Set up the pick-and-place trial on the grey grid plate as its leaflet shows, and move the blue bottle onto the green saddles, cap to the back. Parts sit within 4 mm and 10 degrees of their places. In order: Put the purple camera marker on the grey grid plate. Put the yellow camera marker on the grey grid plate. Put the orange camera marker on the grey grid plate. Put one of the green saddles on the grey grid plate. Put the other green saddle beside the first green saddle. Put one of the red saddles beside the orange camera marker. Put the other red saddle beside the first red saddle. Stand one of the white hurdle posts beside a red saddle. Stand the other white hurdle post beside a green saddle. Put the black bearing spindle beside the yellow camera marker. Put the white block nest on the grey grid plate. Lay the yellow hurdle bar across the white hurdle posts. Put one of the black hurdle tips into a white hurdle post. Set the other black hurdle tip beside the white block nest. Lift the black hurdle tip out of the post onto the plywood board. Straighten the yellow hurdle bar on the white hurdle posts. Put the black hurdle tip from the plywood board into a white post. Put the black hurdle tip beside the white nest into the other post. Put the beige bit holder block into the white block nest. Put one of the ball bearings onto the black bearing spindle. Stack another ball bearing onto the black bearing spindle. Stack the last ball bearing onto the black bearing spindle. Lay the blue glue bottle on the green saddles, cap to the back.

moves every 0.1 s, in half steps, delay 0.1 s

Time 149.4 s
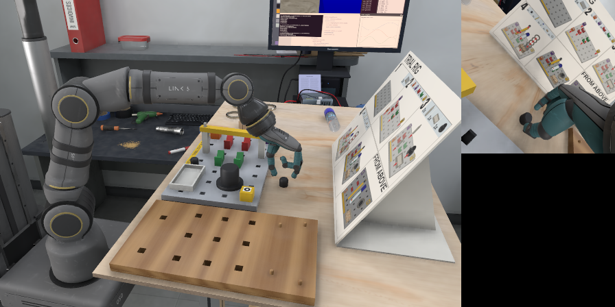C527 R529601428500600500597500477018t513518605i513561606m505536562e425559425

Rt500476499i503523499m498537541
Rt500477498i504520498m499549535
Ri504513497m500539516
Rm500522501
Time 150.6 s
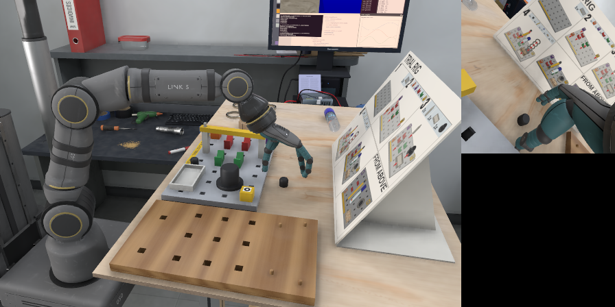C527 R529598429500600500599500484068t513500604i518579607m503581605e425559425

R481444518500452500500t500513500i500493499m500488500
R475450526501450498500t500513500i500491499m500488500
R469456532501450498500t500506500i500490500m500488500
R464462537500450500500t500504500i500489500m500495500
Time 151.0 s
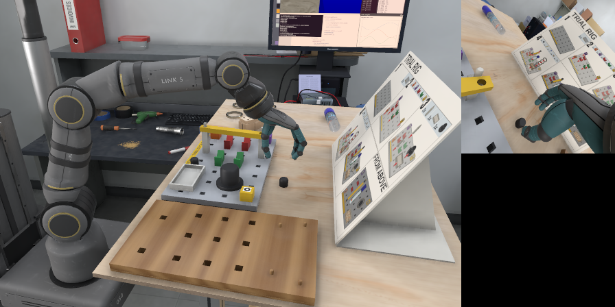C527 R526590432500600500599500511041t513515604i518569605m503567605e424558424

R461468540500450500500t500503500i500495500m500495500
R459472543502450501500i500495500m500497500
R459478543502448501500t500502500m500498500
R458480543502450501500t500506499i500495499m500497499
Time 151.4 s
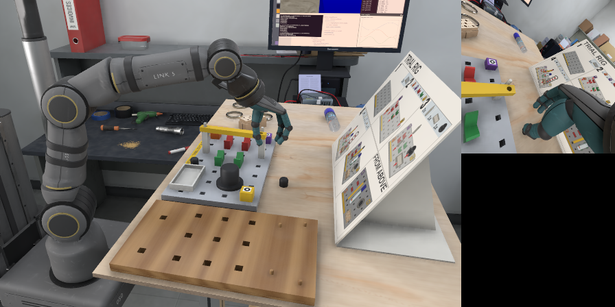C527 R520585438500600500593500537031t513518605i518561605m503561605e422558423

R458482543500450500500t500501500i500499500m500499500
R457482544500450500500
R457484544500450500500
R459484545501450503500
